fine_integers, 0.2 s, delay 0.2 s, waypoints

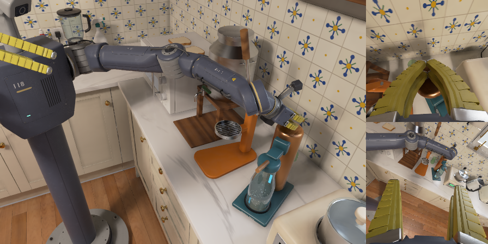R 494 -105 606, 25 80 -55, 96 -15 23, 110. L 893 467 319, 38 74 -56, 89 -46 0, 0. Camera 1059 -328 849, -51 62 -60, 77 64 2
49431,-10490,60556,-17455,-16892,-11493,11012,89299,46659,31949,-20606,-12600,-10878,0

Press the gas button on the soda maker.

49499,-10460,60534,-17456,-16891,-11487,11014,88866,45773,33248,-20782,-12600,-10836,4000
